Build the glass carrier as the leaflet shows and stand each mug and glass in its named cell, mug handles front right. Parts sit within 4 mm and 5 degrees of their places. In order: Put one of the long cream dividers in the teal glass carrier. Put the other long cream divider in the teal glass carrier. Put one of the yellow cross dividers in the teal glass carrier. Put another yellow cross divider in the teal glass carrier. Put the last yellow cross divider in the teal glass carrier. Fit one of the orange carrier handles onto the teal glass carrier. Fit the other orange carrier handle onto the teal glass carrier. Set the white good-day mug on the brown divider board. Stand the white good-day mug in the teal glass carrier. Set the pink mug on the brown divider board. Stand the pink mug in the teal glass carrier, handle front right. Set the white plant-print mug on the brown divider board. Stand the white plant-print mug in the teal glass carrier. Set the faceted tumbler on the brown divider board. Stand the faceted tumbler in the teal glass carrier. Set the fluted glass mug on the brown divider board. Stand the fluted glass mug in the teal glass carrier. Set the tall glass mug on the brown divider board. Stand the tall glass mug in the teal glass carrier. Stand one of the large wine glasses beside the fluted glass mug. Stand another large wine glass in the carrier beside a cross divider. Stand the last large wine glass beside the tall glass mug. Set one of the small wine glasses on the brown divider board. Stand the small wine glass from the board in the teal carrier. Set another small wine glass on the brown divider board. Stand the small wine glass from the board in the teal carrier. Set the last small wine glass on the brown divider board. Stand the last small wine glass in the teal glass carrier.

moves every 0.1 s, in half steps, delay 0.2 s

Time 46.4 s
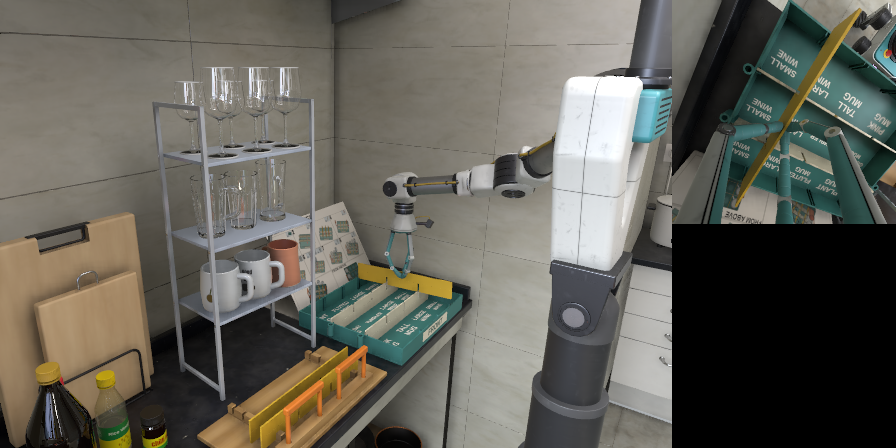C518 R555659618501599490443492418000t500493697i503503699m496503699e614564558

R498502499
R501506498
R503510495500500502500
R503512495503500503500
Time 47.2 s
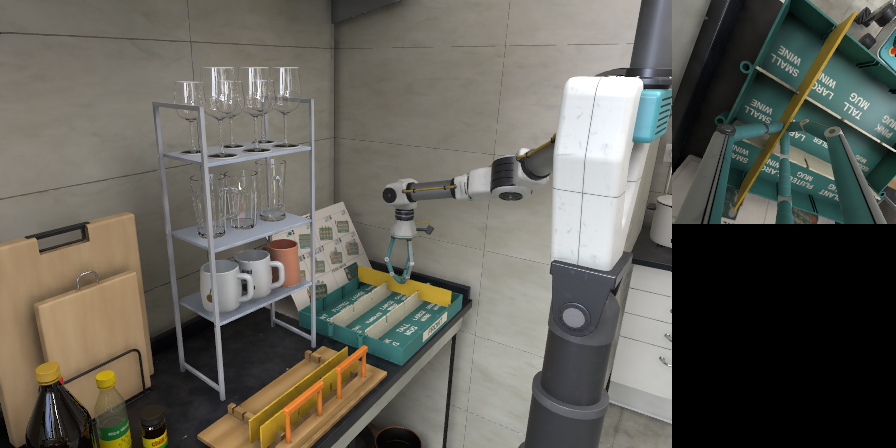C518 R555665618499600491443492418000t500493697i503503699m497503699e614566557

R503528495503500503500
R503522493
R503512493
hold
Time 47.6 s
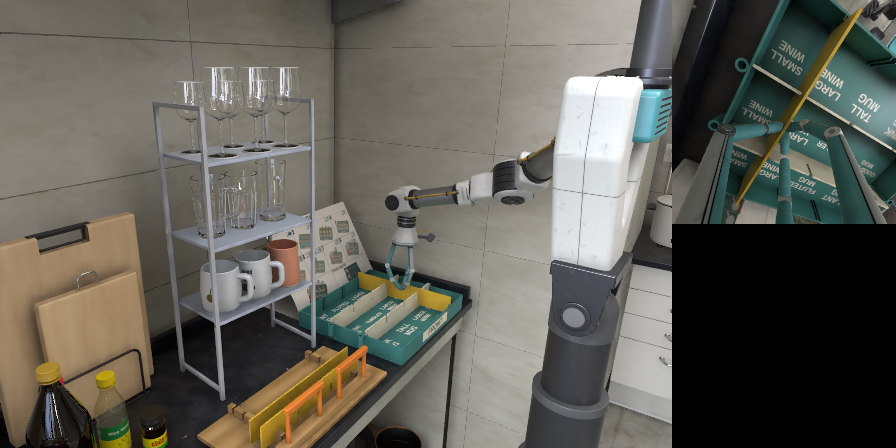C518 R555671618496600493444492418000t500493697i503503699m497503699e614568555

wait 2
Rt500517493i477486488m522487488
Rt500499500i500500501m500500501
Ri501500500m499500500
Rt500499500i501500500m499500500
Rt500499500i501500499m499500499
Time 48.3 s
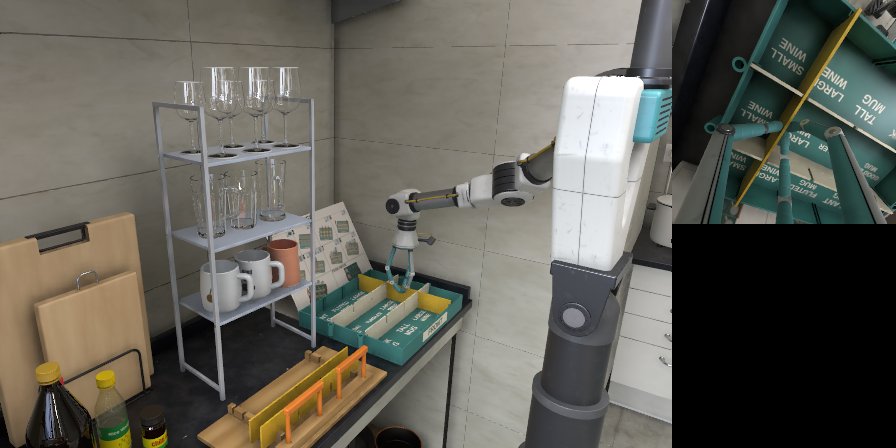C518 R555671618496600493444492418002t500491698i505504700m495505700e614568555

Rt500498499i502501499m499501499
Rt500491501i510505500m492504500
Rt500490502i512505500m491504501
Rt500494502i508503500
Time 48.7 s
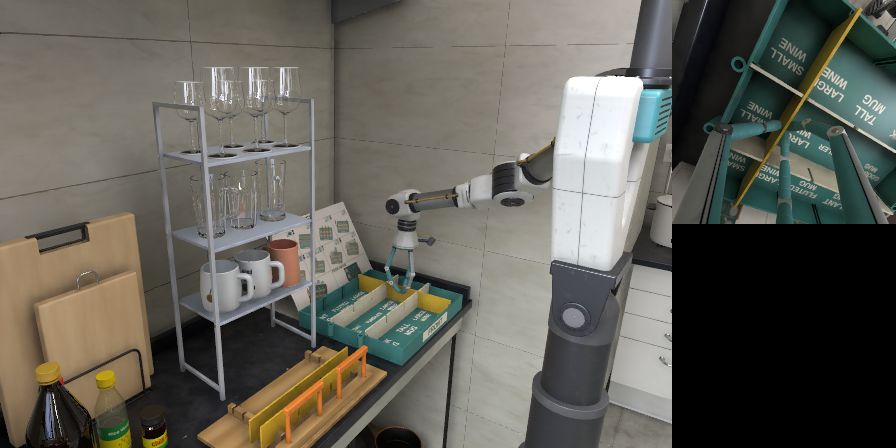C518 R555672618496600493444492418010t500487698i508506699m492506699e613568555

Rt500500501i502500500
R501486496t500503500i499499500
R501466496t500502500
R497440488500504500500e538486520
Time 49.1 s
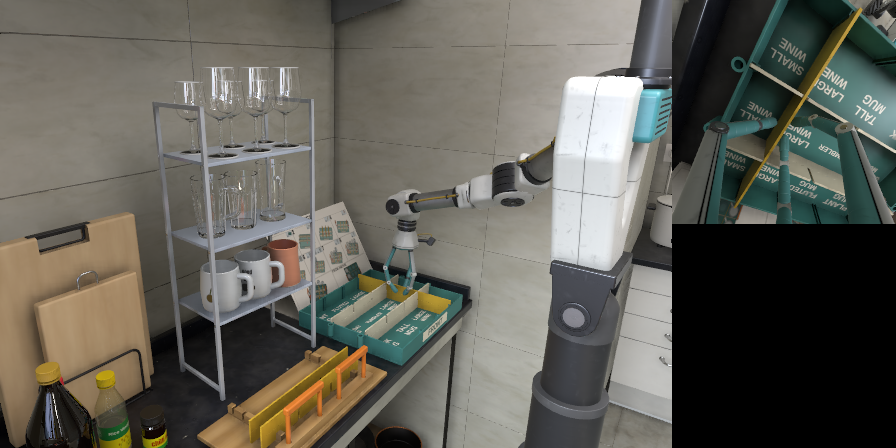C518 R555671618496600493444492418022t500482700i516509699m485509700e614568555

R492416473500508500500e555482524
R477414446500516500500
R457428416500528498500
R446448392500536498500
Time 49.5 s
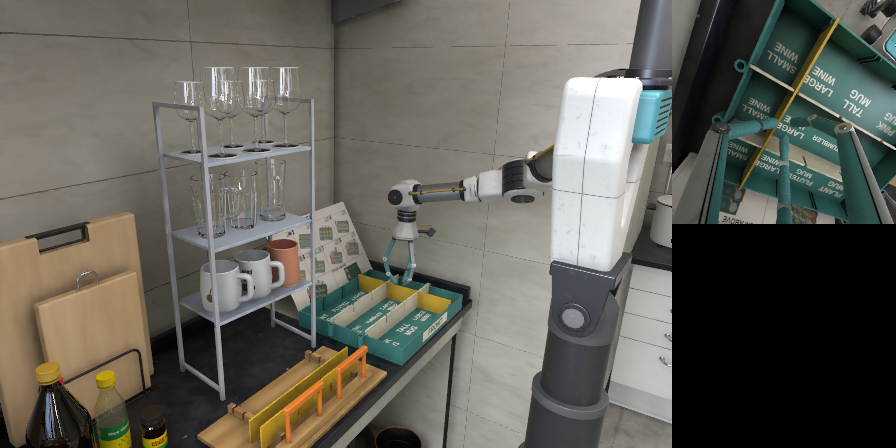C518 R553660614496600494440493420022t500483700i515509699m485509700e624566559

R439458381500540498500
R439462379500540498500
R439462381500540498500
R439464381500540498500
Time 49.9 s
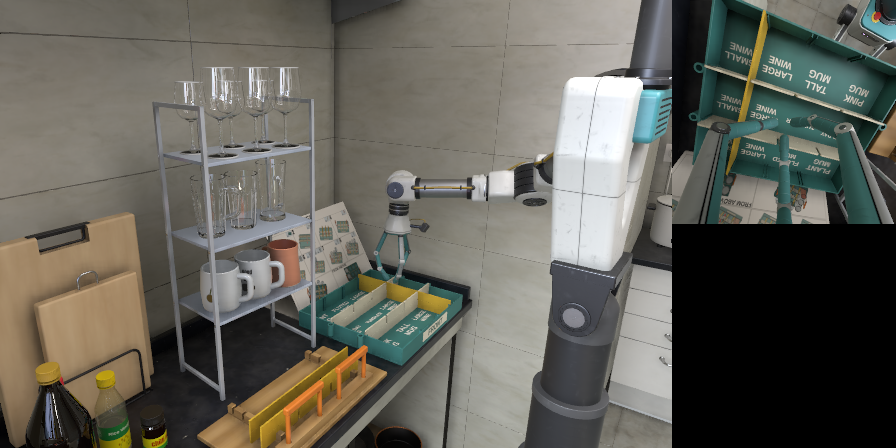C518 R542651593496600495421494438022t500483700i515509699m485509700e628569557

R439462381500542498500
R439466379500542498500
R437470379500542498500
R436478377499542496500
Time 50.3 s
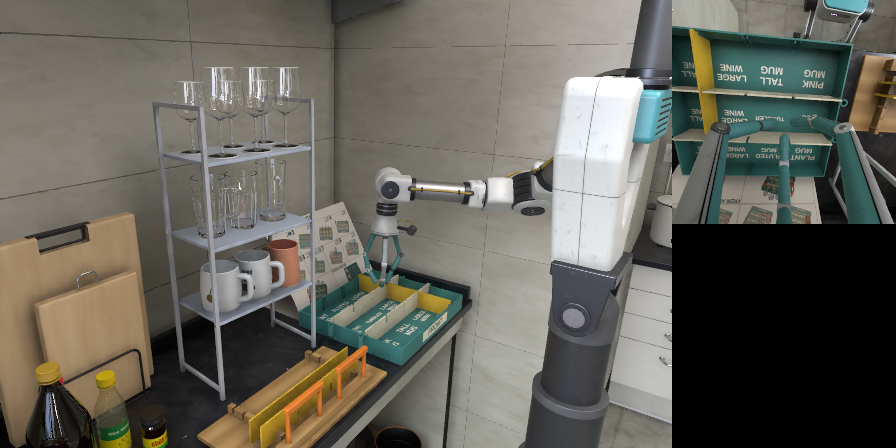C518 R532645575496600497410495457022t500483700i515509699m485509700e624575552

R436486377499542496500
R436494375500542498500
R438502377500542498500
R438508377500542498500
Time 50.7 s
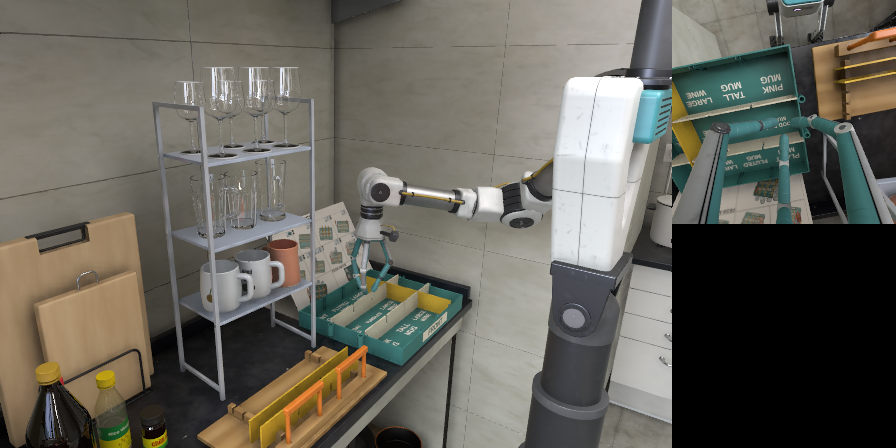C518 R521643553497600497402496482022t500483700i515509699m485509700e614581545

R439516379501542498500
R437522379501540498500
R439528379501540498500
R439532381501540498500
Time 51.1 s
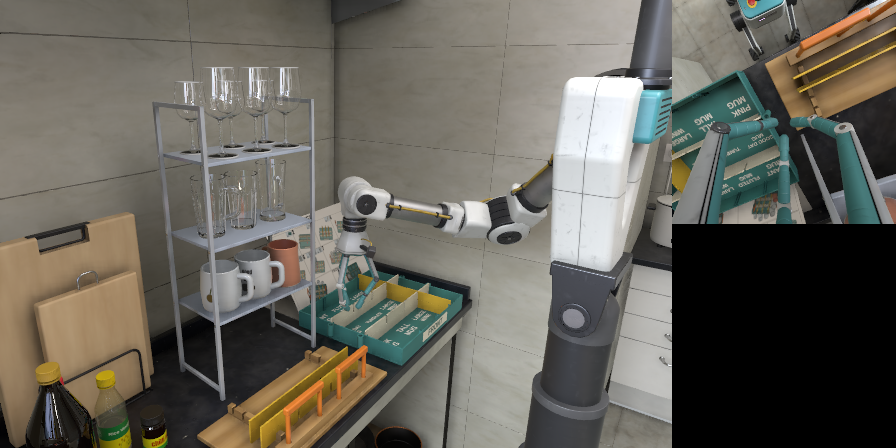C518 R510646532498600498400498507022t500483700i515509699m485509700e602587532

R439534381501540498500
R439534381502540500500e438512418
R439534381502540500500
R442532384502540500500
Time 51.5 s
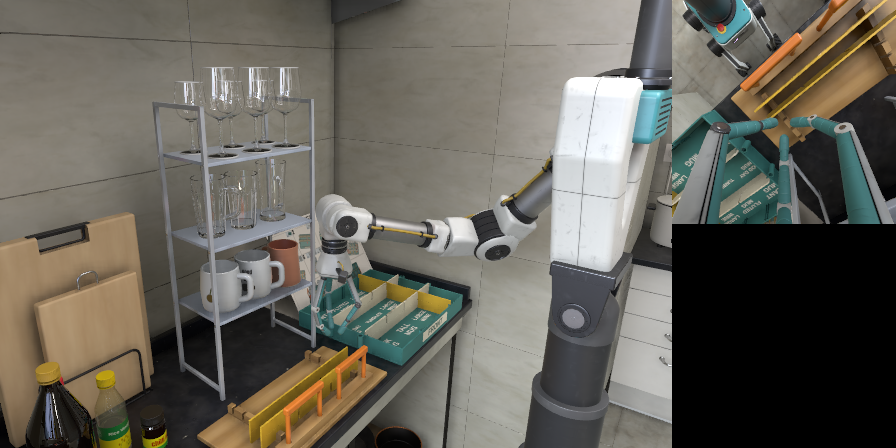C518 R499652511499600499405500532022t500483700i515509699m485509700e590591517

R444530392500536500500
R454526410500530500500
R468518434500522500500
R480510459500514500500
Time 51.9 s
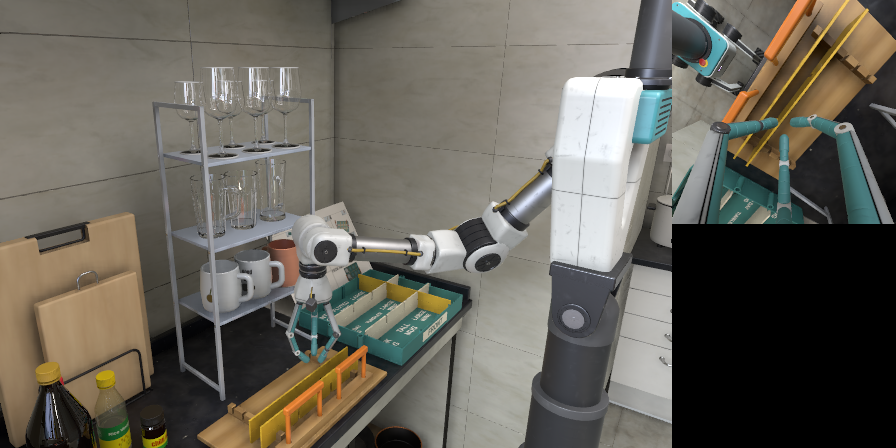C518 R489658493500600500415501552022t500483700i515509699m485509700e580591502

hold
hold
hold
R501498496
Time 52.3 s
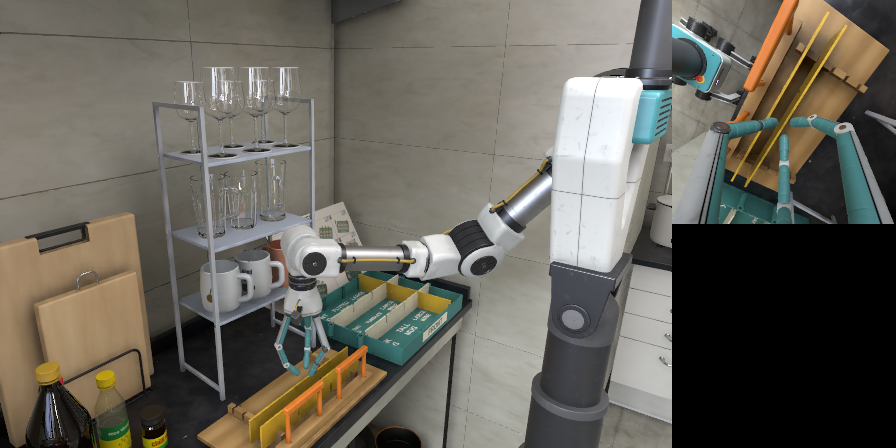C518 R487659488501600499418501557022t500483700i515509699m485509700e577590498

hold
hold
hold
R500500498
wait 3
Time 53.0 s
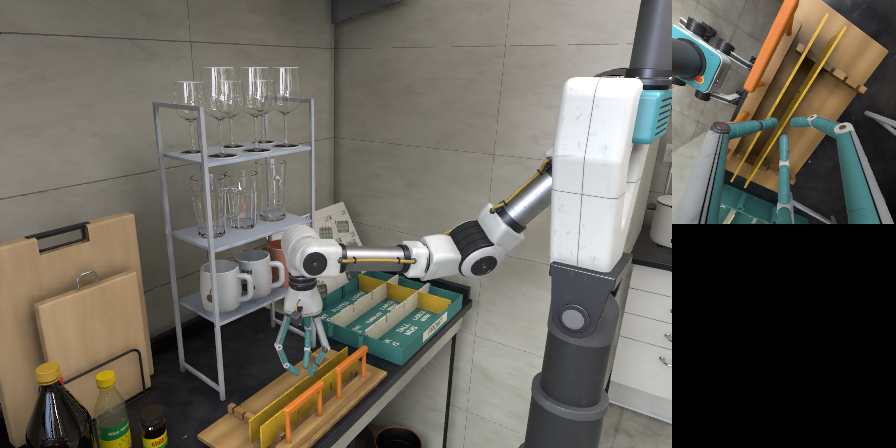C518 R487659488500600499418501557022t500483700i515509699m485509700e577590498

R500510500
R498522500502502501500
R498532500
R498536500
R498532500
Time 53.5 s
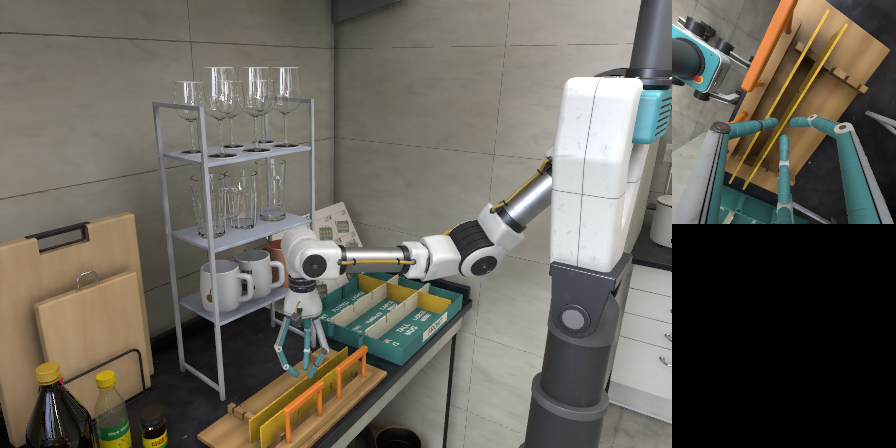C518 R486662488500600500418500558022t500483700i515509699m485509700e577591497

R498528500
hold
R500506498
hold
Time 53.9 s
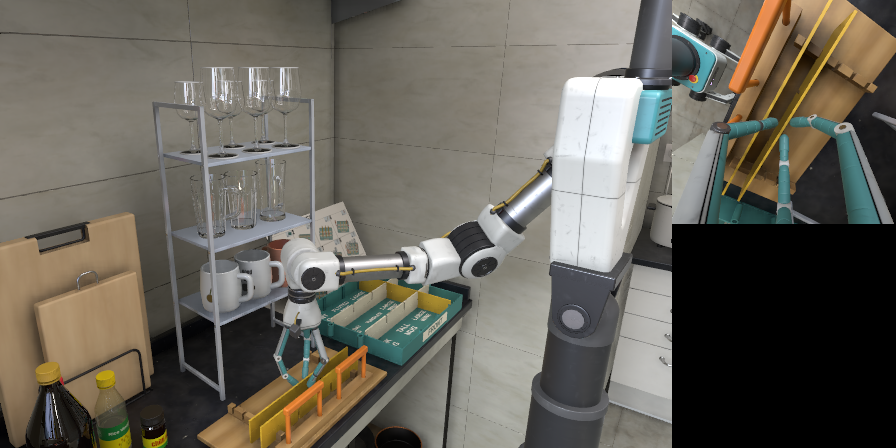C518 R486668488500600500418500558022t500483700i515509699m485509700e577591496

Rt500503500i498499500m503498500
Rt500505500i496498500m505497500
Rt500505500i496498500
Rt500505500i496498500m505497500
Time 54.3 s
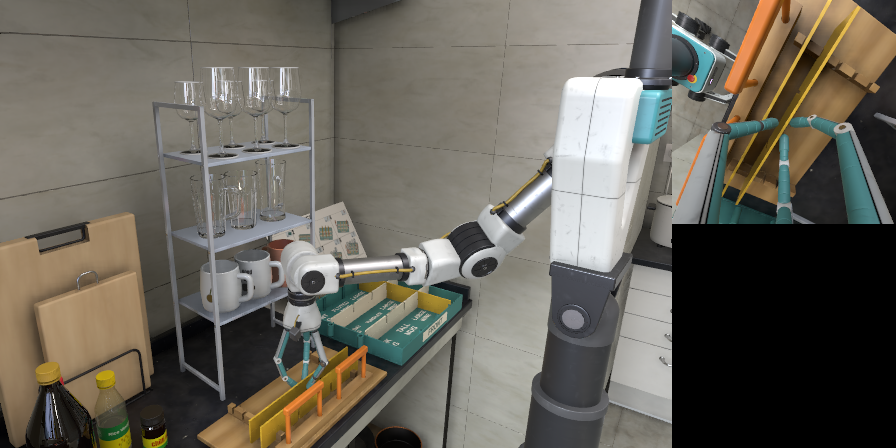C518 R486668488500600500418500558017t500486700i514508699m488507700e577591496

Rt500505500i496498500m505497500
Rt500505500i496498500m505497500
Rt500501500i496498500m505496499
Ri500499500m505496499
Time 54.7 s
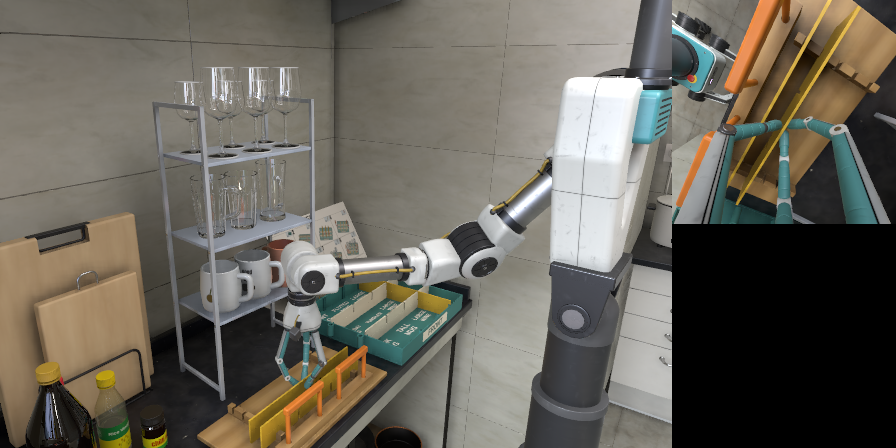C518 R486668488500600500418500558006t500491700i509506700m493505700e577591496

Rt500515494i485491493m517489492
Rt500528487i469482482m532481481
Rt500538481i459476473m542474470
Rt500535482
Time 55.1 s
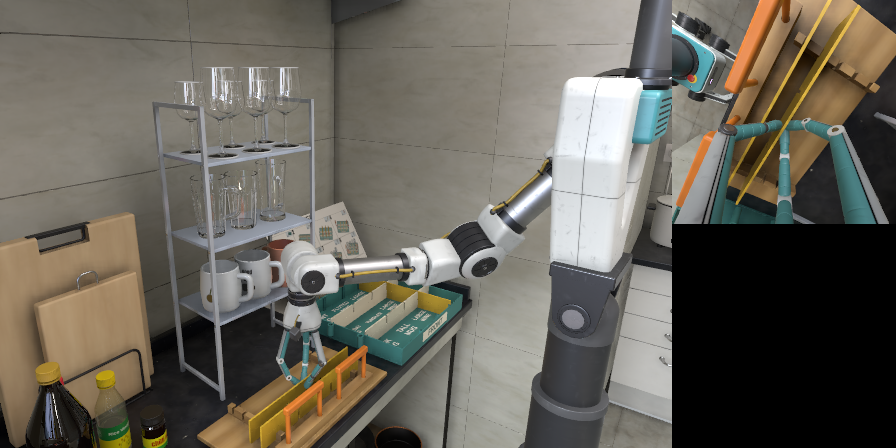C518 R486668488500600500418500558000t500493698i505504698m497504699e577591496

Rt500534483
Rm540474472
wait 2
R501480498
R501458498
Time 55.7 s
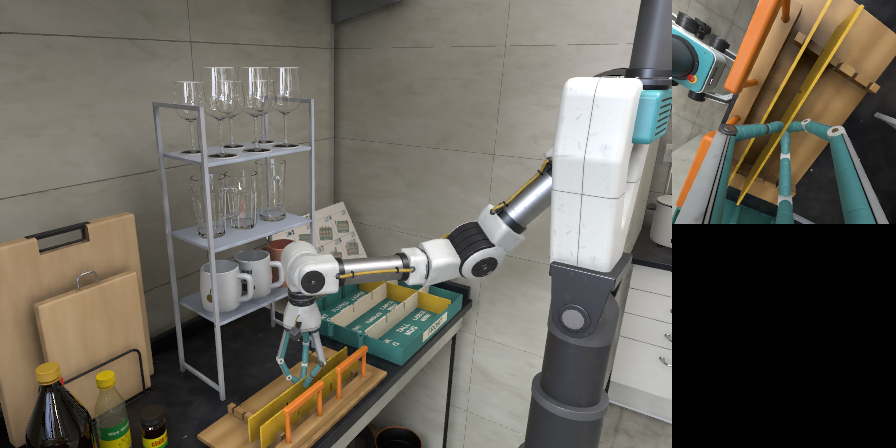C518 R486668488500600500418500558000t500494698i504504698m498504699e577591496

R502428500500498500500e498494519
R506406507500496500500e498492527
R518404535500484500500e509492547
R534416564500474500500e524494566
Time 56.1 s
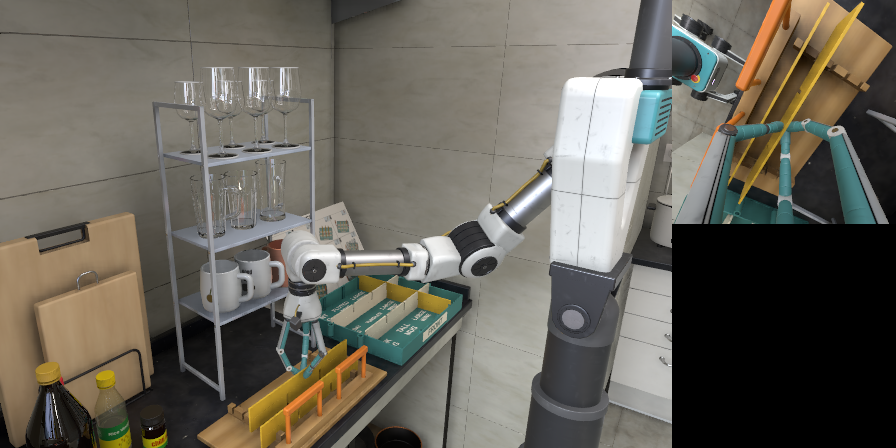C518 R486658489499600500418499557000t500494698i504504698m498504699e577590499

R548436591498464500500
R555448602498458500500
R558454606498456499500
R556456606498456500500
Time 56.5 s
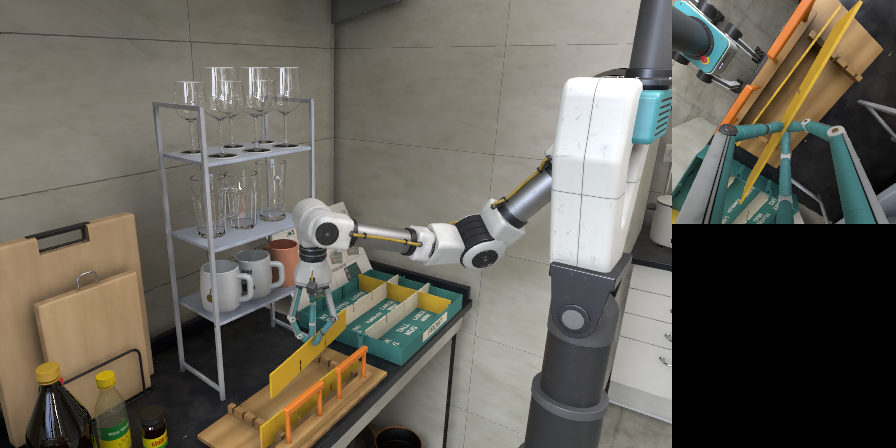C518 R493646503498600499408499540000t500494698i504504698m498504699e584590512

R556458606498456500500
R556460606498456500500
R556464606500456500500e554458596
R556470606500456500500e557448602
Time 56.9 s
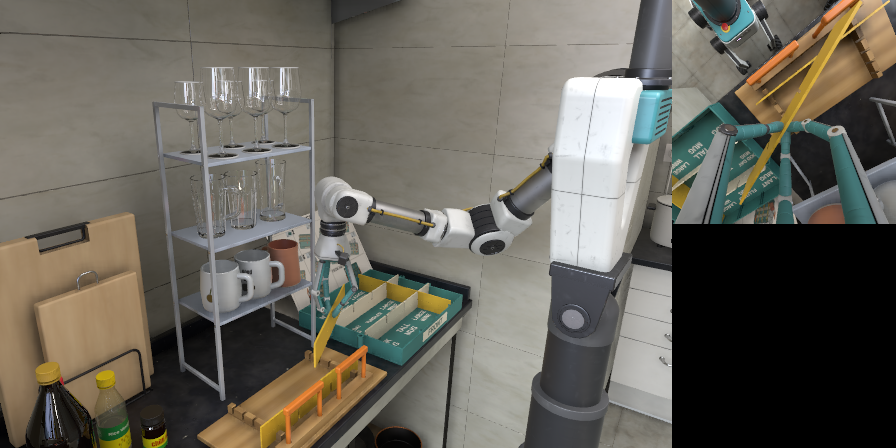C518 R504638525498600498401498511000t500494698i504504698m498504699e593587527

R556478606498456500500e559448593
R556486606498456499500
R556494606498456500500
R556502606498456500500
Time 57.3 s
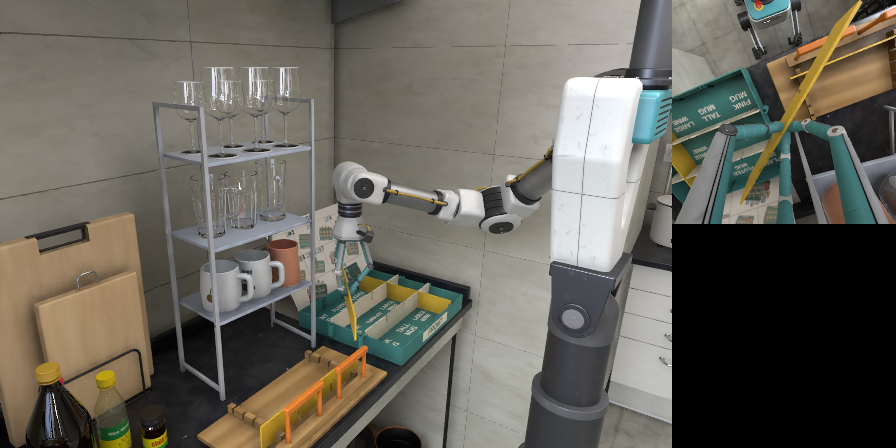C518 R513635541498600497401498487000t500494698i504504698m498504699e604579543

R556508606498456500500
R556514606498456500500
R556522606498456500500
R556528606499456502500
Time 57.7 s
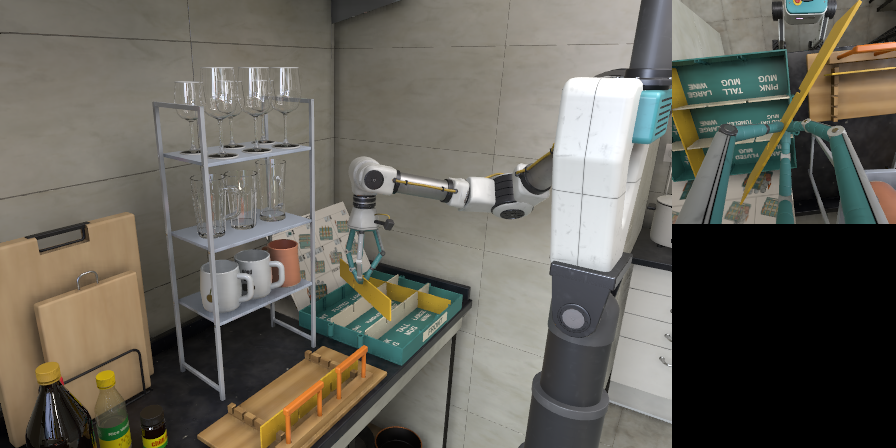C518 R524637563500600495409497458000t500494698i504504698m498504699e614573552

R556532606500456502500
R556532608500456502500
R556532606500456502500
R555534604499456502500
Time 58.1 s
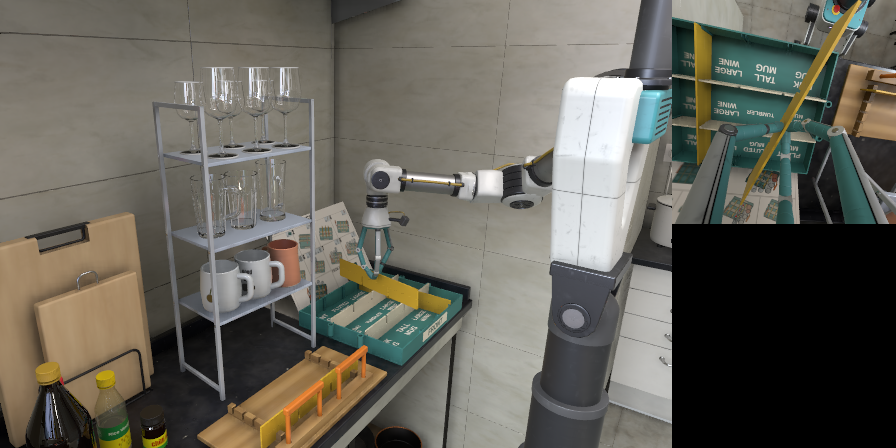C518 R532642580500600494422496438000t500494698i504504698m498504699e620568556

R548540589500462500500
R538544573500468500500
R522544542
R512536516
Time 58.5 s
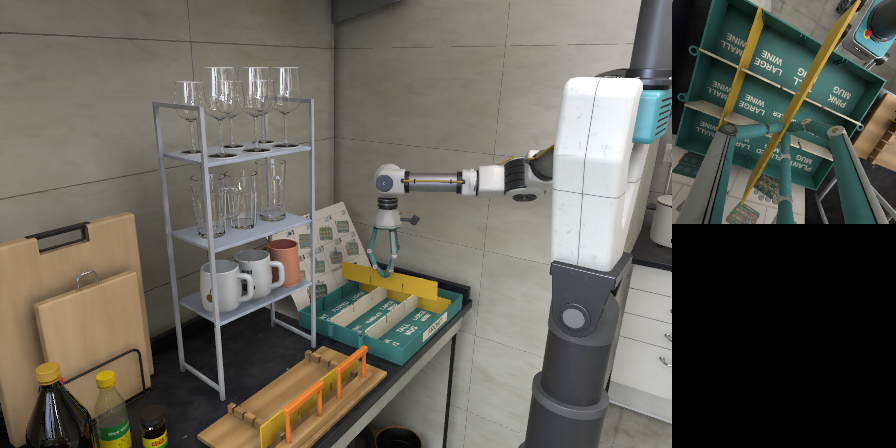C518 R541650597501600492439495421000t500494698i504504698m498504699e621565559

R504522501502498501500
hold
hold
hold
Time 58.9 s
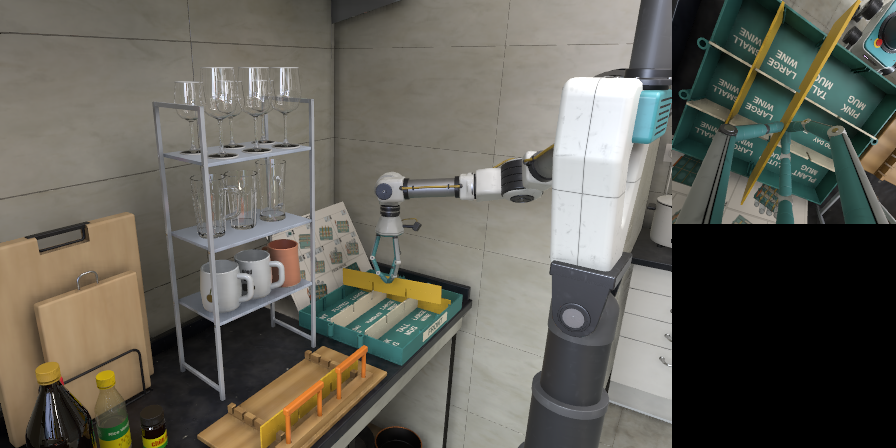C518 R542655600501600493442495419000t500494698i504504698m498504699e620566558

R499496494502502500500
R497498495504504501500
R497498495504506501500
R497498495504506501500
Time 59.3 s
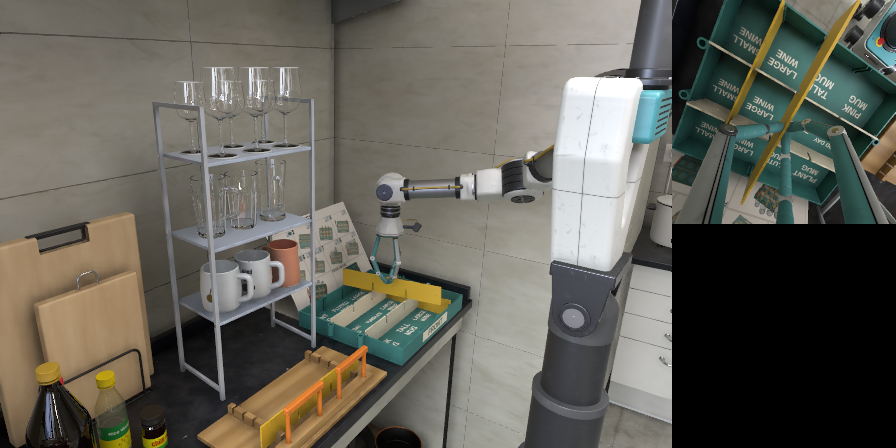C518 R542655600501600494441495419000t500494698i504504698m498504699e620567558

R497496497
hold
hold
hold
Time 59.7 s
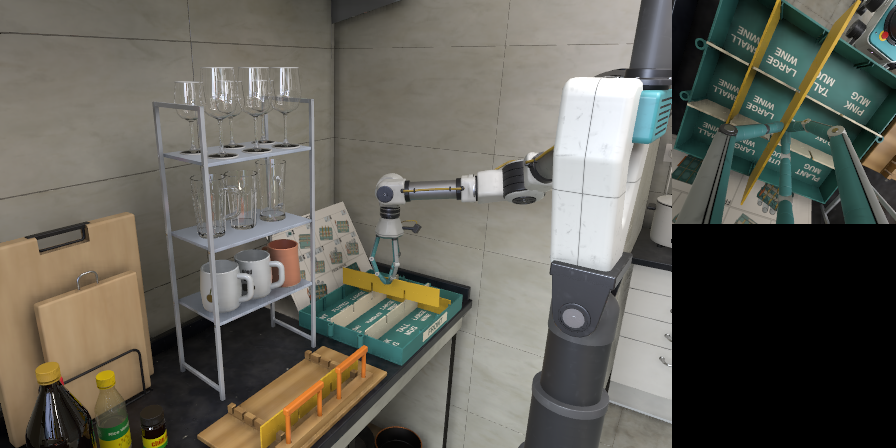C518 R541655600500600496439497421000t500494698i504504698m498504699e621567557

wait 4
R501502498
R503508497
R503514497
R501518498
R499518496502500500500
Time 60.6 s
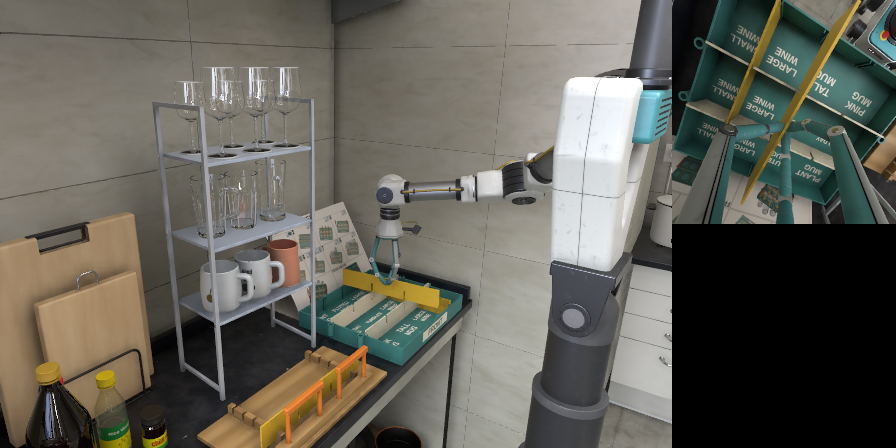C518 R542657600500600496439497421000t500494698i504504698m498504699e620567557

R499516496
R500510498
R498504500
R498504499
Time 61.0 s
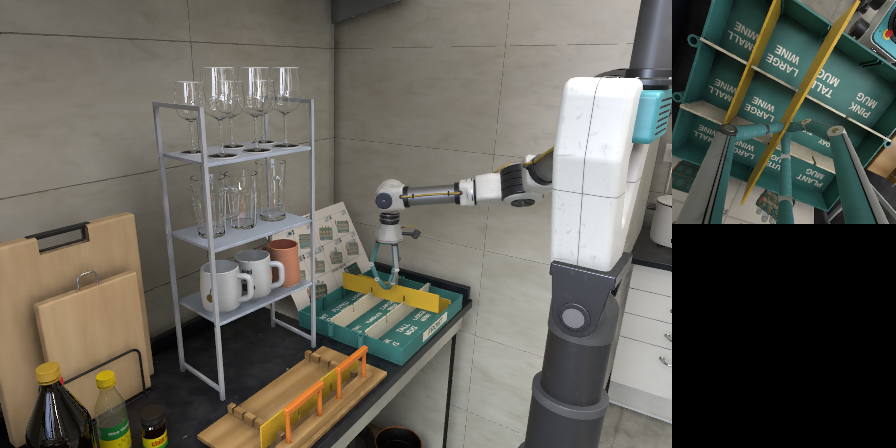C518 R541661600500600496439497421000t500494698i504504698m498504699e619569556

R500506498
R501510498
R501514498502500501500
R503518495503500503500
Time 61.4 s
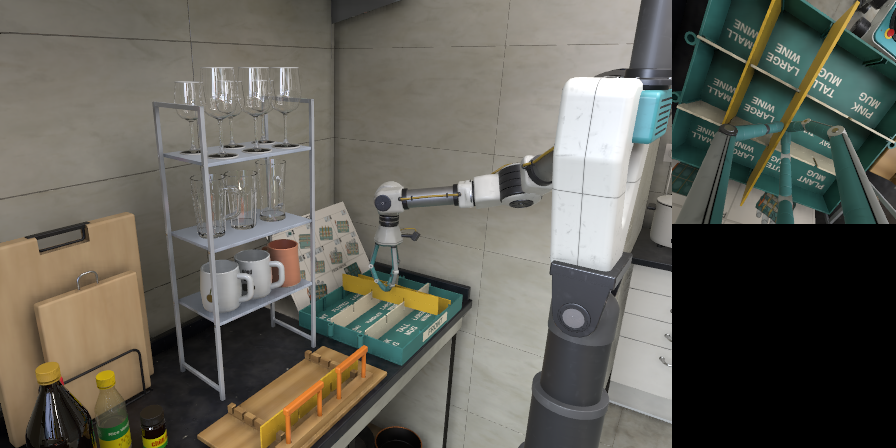C518 R541662600500600496439497421000t500494698i504504698m498504699e618569556

R504524493503500505500
R505528495503500505500
R503530495503500505500
R503528495
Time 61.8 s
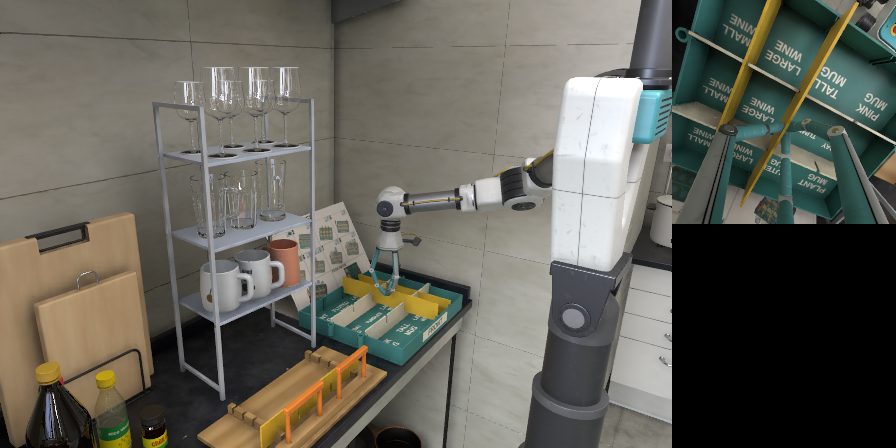C518 R542667600498600498439497420000t500494698i504504698m498504699e620571555

R503522497
R501512498502500501500
hold
hold
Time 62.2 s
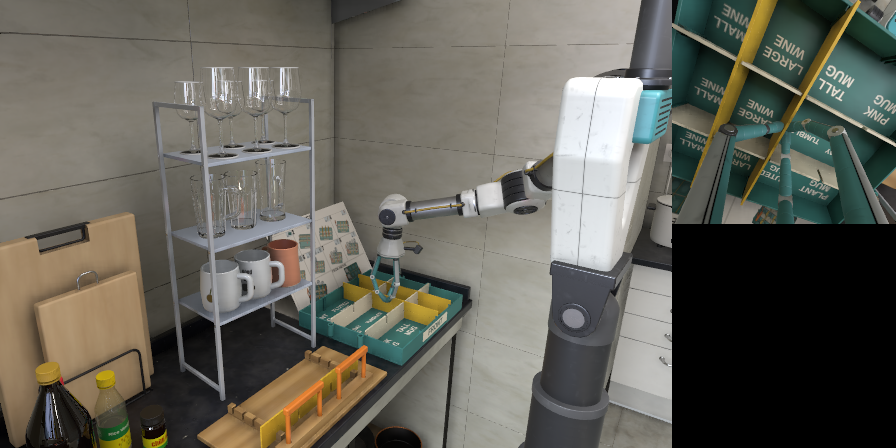C518 R542671600496600499440497420000t500494698i504504698m498505699e620573553

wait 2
Rt500526488i470481482m531479480
Rt500509497i489493496m511493495
Rt500499500i501500500m499500500
R501500498t500499500i501500500m499500500
Rt500499500i501500500m499500500
Rt500498500i501500500m499500500
Rt500494500i505502500m494502500
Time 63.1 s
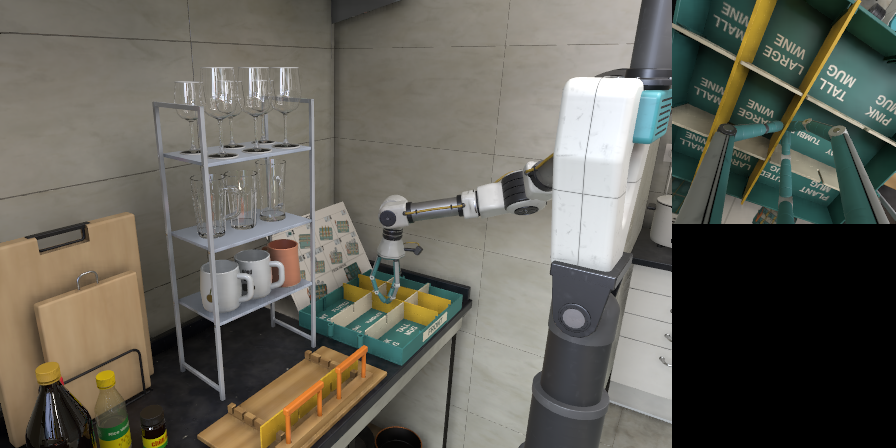C518 R542671600496600499439497420004t500492698i506506698m496506699e620573553

Rt500491500i509503500m489504499
Rt500494501i510503501m487503500
Ri504501501m493501500
R499492496m499499501
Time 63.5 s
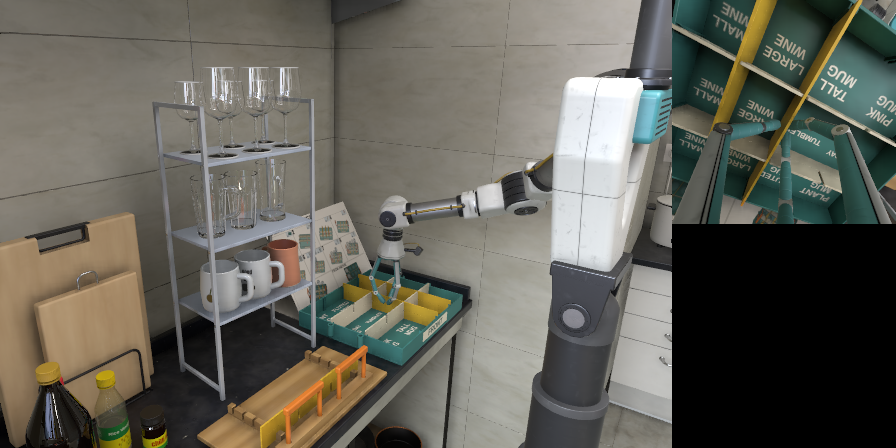C518 R542672600496600499439497420018t500484698i513509698m488509699e620573553

R499478496m502499500
R499456496
R498426490500502500500
R493400481500506500500
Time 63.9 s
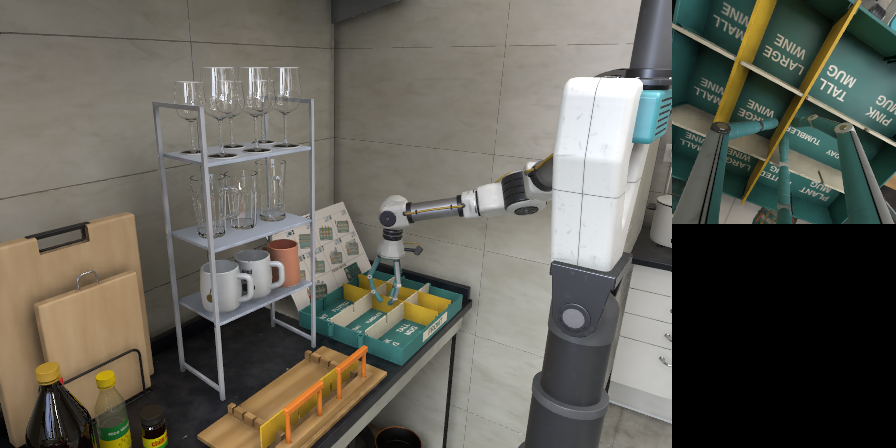C518 R542670600496600499439497420022t500483699i515509699m484509700e621572554

R485388462500514500500
R476388442500520498500
R467400421498528499500
R461414406498534499500
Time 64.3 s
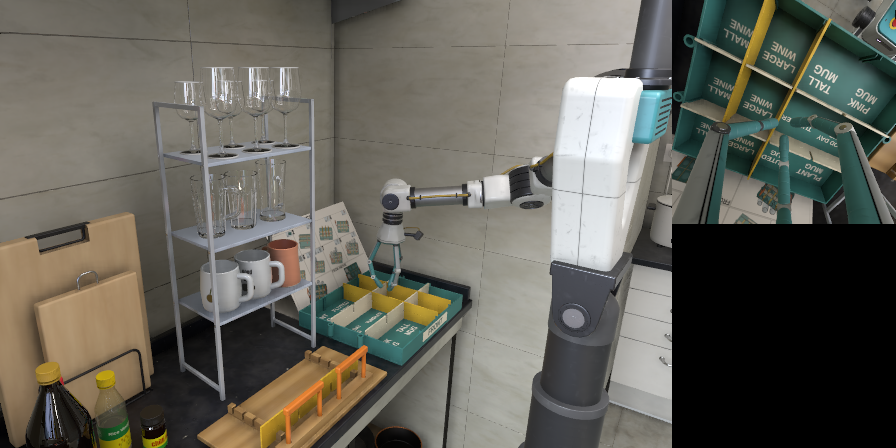C518 R539651594496600500434497425022t500483699i515509699m485509699e626569557

R456438393498540499500
R453462386500542498500
R449482380500544498500
R449494379498544499500
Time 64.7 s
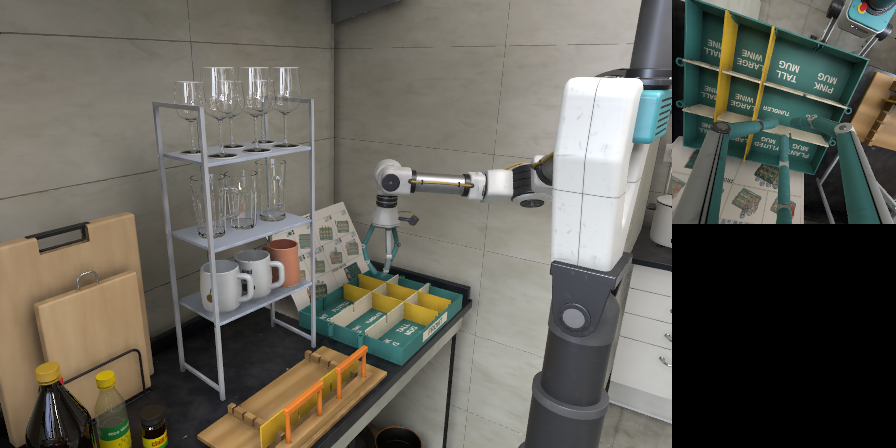C518 R533640580496600500421497439022t500483699i515509699m485509699e624571555

R448498377498546499500
R451498378500546498500
R448500377500546498500
R449500379500546498500
